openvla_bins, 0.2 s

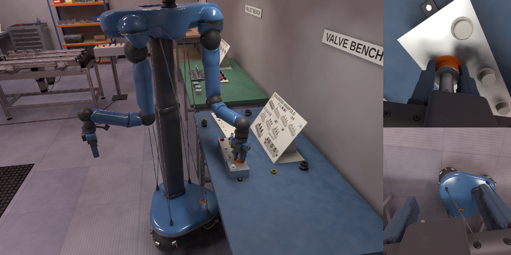R -528 123 1389, 3 85 52, -39 -47 79, 94. L 266 174 1401, 3 86 52, -83 -27 50, 35. Base. Camera 959, -3 -86 -52

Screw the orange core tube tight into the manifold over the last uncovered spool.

128 128 128 128 128 128 255 128 128 128 131 195 169 0 128 128 128
